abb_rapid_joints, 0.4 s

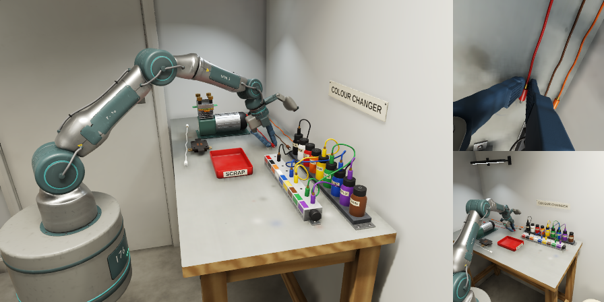R joints -37 48 67 -12 44 119, 671 436 11, 37 10 -92, 89 23 38, 9. Torso joints 36. Base. Camera 577 -801 506, -7 92 -39, 100 6 -4
MoveAbsJ [-36.9,47.9,67.1,-12.0,44.4,119.4], vmax, fine, tool0;
g_MoveTo 8.5;
Set_torso [36.2];
Set_base [0.0,0.0,0.0];

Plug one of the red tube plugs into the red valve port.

MoveAbsJ [-34.9,39.0,74.8,-3.8,36.8,122.0], vmax, fine, tool0;
g_MoveTo 0.0;
Set_base [0.0,-0.1,0.0];
